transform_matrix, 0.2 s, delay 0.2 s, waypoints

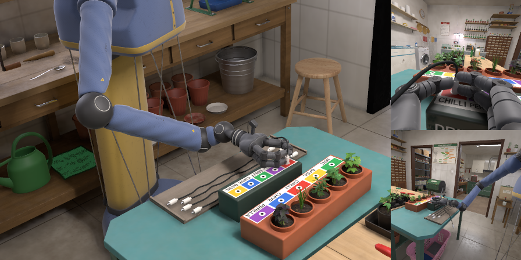R 857 -349 889, 99 -17 -4, -17 -99 2, 4, tips 0 -15 159, 15 10 160, -15 13 161. Base. Camera 1501 -1843 1878, -49 73 -47, 85 52 -7
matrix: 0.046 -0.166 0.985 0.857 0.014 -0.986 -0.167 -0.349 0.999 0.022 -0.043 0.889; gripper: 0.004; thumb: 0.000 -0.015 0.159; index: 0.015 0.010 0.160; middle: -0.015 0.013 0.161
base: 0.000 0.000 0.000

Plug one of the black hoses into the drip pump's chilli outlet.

matrix: 0.032 -0.168 0.985 0.843 0.022 -0.985 -0.169 -0.347 0.999 0.027 -0.028 0.894; gripper: 0.019; thumb: 0.000 -0.022 0.159; index: 0.015 0.021 0.160; middle: -0.015 0.021 0.160
base: 0.000 0.001 0.000
